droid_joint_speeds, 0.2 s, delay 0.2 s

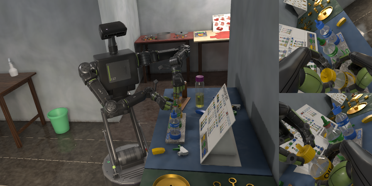R joints 42 -15 -92 88 -30 -78 155, 380 294 910, 42 84 -34, 90 -45 1, 47, tips 15 13 124, 25 75 125, 6 76 125, -10 43 56, -22 42 51. L joints 109 90 -106 134 76 -59 27, 379 301 980, 0 1 -100, -93 36 0, 27, tips 16 -26 124, 24 -67 125, 7 -68 125, -10 -40 61, -21 -40 55. Torso joints 404. Base. Camera 1625 -309 1642, -88 25 -41, 33 94 -11

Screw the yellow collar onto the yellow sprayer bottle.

[0.00, 0.00, 0.00, 0.00, 0.00, 0.00, 0.00, 0.66, 0.000, 0.000, 0.000, 0.000, 0.000, 0.000, -0.002, -0.006, -0.001, 0.000, 0.000, 0.000, 0.000, 0.000, 0.000, -0.15, -0.32, 0.08, -0.67, 1.39, -0.33, -2.39, 0.87, -0.005, 0.009, 0.005, 0.000, 0.000, 0.000, 0.000, -0.005, 0.000, 0.000, -0.005, -0.008, -0.001, -0.002, -0.007, 0.000, 0.000, 0.000, 0.00]
